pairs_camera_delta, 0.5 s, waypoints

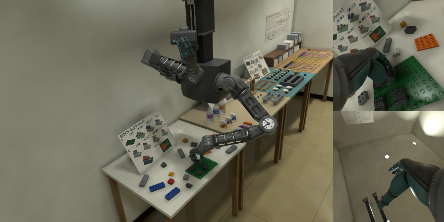R 63 -339 1250, -47 -86 -21, 7 19 -98, 96, tips 15 -12 123, 21 106 124, 4 106 125, -13 107 122. L 206 332 1680, 11 89 45, 72 24 -65, 27, tips 15 -25 124, 23 -66 125, 6 -67 125, -10 -42 56. Base. Camera 1862, -11 -89 -44

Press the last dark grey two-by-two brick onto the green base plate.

R: thumb thumb_x=+0 thumb_y=+0 thumb_z=+0 | L: position x=+2 y=+6 z=+6 rotation rx=-0.4 ry=-1.4 rz=-1.4 grip=-15 thumb thumb_x=+2 thumb_y=-18 thumb_z=-5 index index_x=-1 index_y=+10 index_z=-3 middle middle_x=+0 middle_y=+8 middle_z=-3 ring ring_x=+0 ring_y=+0 ring_z=+0 | base forward=+0 left=+0 turn_left=+0.0
